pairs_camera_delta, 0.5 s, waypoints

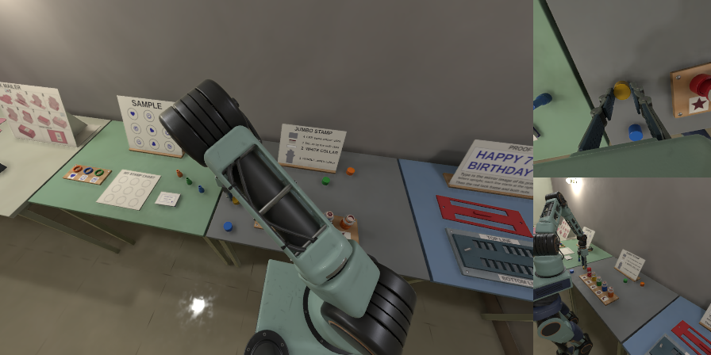R -138 91 842, 0 58 81, 98 15 -11, 35. Base. Camera 772, 0 -58 -81

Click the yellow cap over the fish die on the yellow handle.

position x=+0 y=-8 z=-11 rotation rx=+0.0 ry=-0.3 rz=+0.1 grip=-35 | base forward=+0 left=+0 turn_left=+0.0
